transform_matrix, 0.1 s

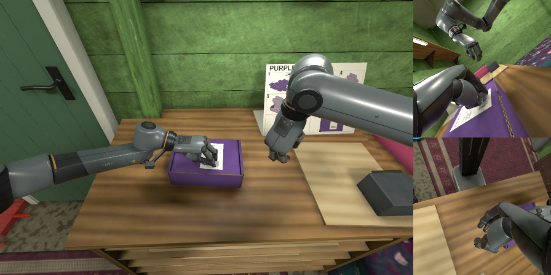R 468 -231 193, 34 -47 -82, -46 67 -58, 23, tips 17 27 124, 25 67 125, 6 67 125, -13 40 66. L 503 -12 91, -3 -58 -82, 7 81 -58, 0, tips 16 -47 121, 24 -55 126, 6 -52 125, -13 -42 58. Base. Head 0 45. Camera 131 0 580, 71 0 -71, 0 -100 0
right matrix: -0.822 -0.459 0.335 0.468 -0.569 0.674 -0.472 -0.231 -0.009 -0.579 -0.816 0.193; gripper: 0.023; thumb: 0.017 0.027 0.124; index: 0.025 0.067 0.125; middle: 0.006 0.067 0.125; ring: -0.013 0.040 0.066
left matrix: -0.997 0.073 -0.033 0.503 0.079 0.814 -0.576 -0.012 -0.015 -0.576 -0.817 0.091; gripper: 0.000; thumb: 0.016 -0.047 0.121; index: 0.024 -0.055 0.126; middle: 0.006 -0.052 0.125; ring: -0.013 -0.042 0.058
base: 0.000 0.000 0.000
head: 0.001 0.785

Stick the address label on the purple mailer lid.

right matrix: -0.822 -0.460 0.335 0.469 -0.569 0.674 -0.472 -0.231 -0.009 -0.579 -0.816 0.193; index: 0.025 0.067 0.124; middle: 0.006 0.068 0.125
left matrix: -0.997 0.073 -0.037 0.502 0.081 0.815 -0.573 -0.012 -0.011 -0.574 -0.818 0.088; thumb: 0.016 -0.046 0.121; index: 0.024 -0.050 0.124; middle: 0.006 -0.050 0.124; ring: -0.013 -0.043 0.059
